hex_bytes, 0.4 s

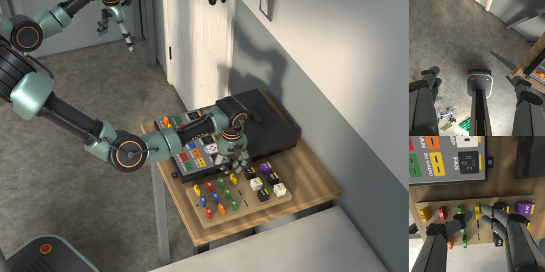R 93 1189 1044, 4 100 3, 93 -5 37, 15, tips 0 -17 146, 12 16 147, -12 16 147. L -297 1048 1511, 0 100 0, 75 0 -66, 126, tips 0 75 145, 12 -74 147, -12 -74 147. Base. Camera 1243, 1 71 70, 100 -1 0

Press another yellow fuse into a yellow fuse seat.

7998199698087F57FBE0C800800800800800800800800800800800800800800800000800800800800800800800800800800800800
